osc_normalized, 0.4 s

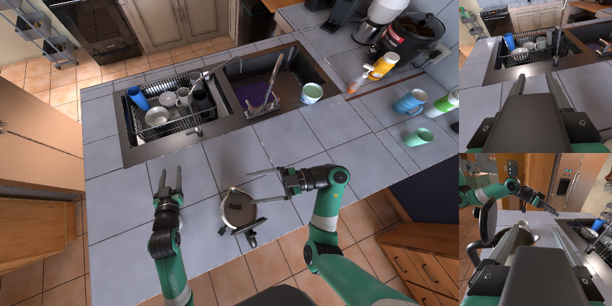R 292 -113 263, 24 95 -18, 97 -23 4, 71. L 465 126 200, 90 -14 -42, -16 -99 0, 44. Base. Camera 252 -21 753, 34 -13 -93, -37 -93 0

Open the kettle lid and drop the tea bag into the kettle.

[0.074, -0.231, 0.194, 0.154, -0.077, -0.090, -0.76, 0.000, 0.000, 0.000, 0.000, 0.000, 0.000, -0.09, 0.000, 0.000, 0.000]
